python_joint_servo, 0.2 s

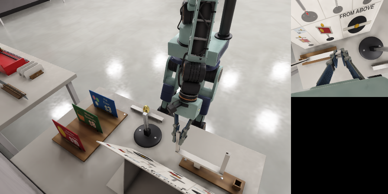R joints -33 39 -12 113 -1 12 26, 525 177 880, 30 0 -95, 1 -100 1, 14. Torso joints 404. Base. Camera 931 354 1513, -58 -46 -68, -55 83 -8
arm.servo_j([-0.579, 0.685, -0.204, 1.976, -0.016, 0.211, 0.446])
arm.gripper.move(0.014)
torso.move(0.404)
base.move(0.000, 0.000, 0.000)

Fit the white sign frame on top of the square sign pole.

arm.servo_j([-0.583, 0.678, -0.208, 1.977, -0.017, 0.217, 0.447])
arm.gripper.move(0.000)
